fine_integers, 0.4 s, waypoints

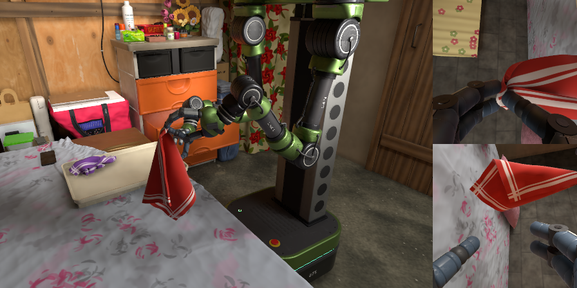R 477 -91 698, 66 73 -20, 16 12 98, 55, tips 0 -37 146, 12 36 146, -12 35 146. L 592 132 885, 89 -44 -14, -12 6 -99, 0, tips 0 5 144, 12 -12 147, -12 -12 147. Base. Camera 877 875 1192, -46 -79 -41, -86 51 0
47683,-9072,69825,8104,19867,16471,5488,0,-3668,14555,1152,3554,14614,-1151,3506,14639,59204,13216,88547,-10352,16574,-14486,0,0,504,14447,1152,-1167,14653,-1152,-1230,14670,0,0,0

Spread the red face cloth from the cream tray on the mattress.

49703,-6440,68691,6171,18184,19768,5573,0,-3713,14557,1152,3613,14617,-1152,3565,14642,59212,13209,88553,-10347,16578,-14485,0,0,-2195,12760,1152,1061,13563,-1151,1098,13550,-4,-15,4
